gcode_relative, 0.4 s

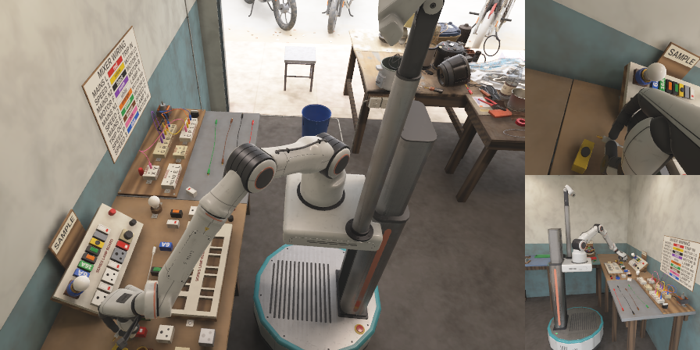R 663 486 34, 16 15 -98, 91 -41 9, 0, tips 25 51 155, 27 76 157, 10 63 91, -14 60 81, -31 59 74. Base. Camera 186 869 1132, 7 -70 -71, -100 -9 0

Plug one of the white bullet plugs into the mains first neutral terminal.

G91 G1 X0.1 Y-5.2 Z46.9
M100 (thumb) -0.2 2.3 -1.6
M100 (index) 0.3 -2.5 -1.1
M100 (middle) 0.0 1.0 -1.5
M100 (ring) 0.3 1.2 -1.4
M100 (little) -0.6 0.7 -0.9
